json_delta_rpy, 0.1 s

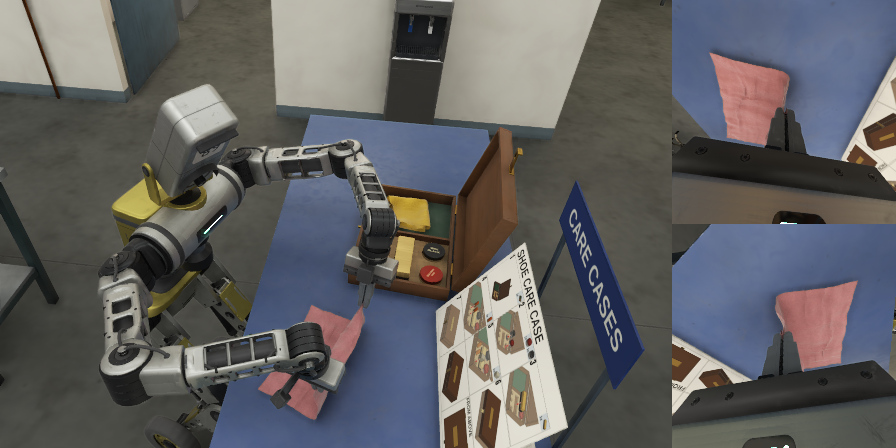R 503 -220 116, 0 25 -97, -100 0 0, 2. L 503 19 116, 0 -25 -97, 100 0 0, 2. Base. Camera 740 -721 1037, -29 69 -66, 91 42 3

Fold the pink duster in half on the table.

{"right": {"position": {"x": -17.9, "y": -0.8, "z": -5.6}, "grip": 0.00}, "left": {"position": {"x": -17.9, "y": 0.5, "z": -5.5}, "grip": 0.00}}
